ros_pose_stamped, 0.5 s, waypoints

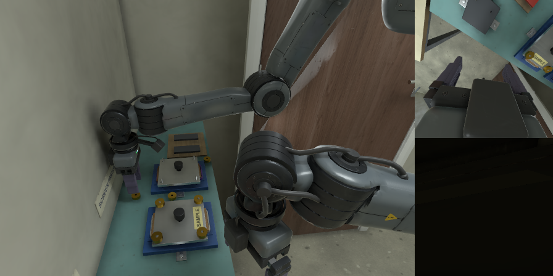R 511 -413 61, -1 0 -100, -37 -93 0, 45. L 390 -42 129, 0 0 -100, 0 -100 0, 94. Base. Camera 557 123 517, -40 -75 -53, -88 47 -1
right_pose: {position: {x: 0.5113, y: -0.4130, z: 0.0608}, orientation: {x: 0.982, y: -0.187, z: -0.004, w: 0.002}}
right_gripper: {position: 0.0450}
left_pose: {position: {x: 0.3902, y: -0.0415, z: 0.1290}, orientation: {x: -1.000, y: 0.000, z: -0.001, w: 0.000}}
left_gripper: {position: 0.0940}
base: {forward: 0.0000, left: 0.0000, turn_left: 0.000}

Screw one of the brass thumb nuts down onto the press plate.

right_pose: {position: {x: 0.5106, y: -0.4127, z: 0.0419}, orientation: {x: 0.982, y: -0.187, z: -0.001, w: 0.002}}
left_pose: {position: {x: 0.3900, y: -0.0416, z: 0.1292}, orientation: {x: -1.000, y: 0.000, z: 0.000, w: 0.000}}
base: {forward: -0.0002, left: -0.0001, turn_left: 0.000}
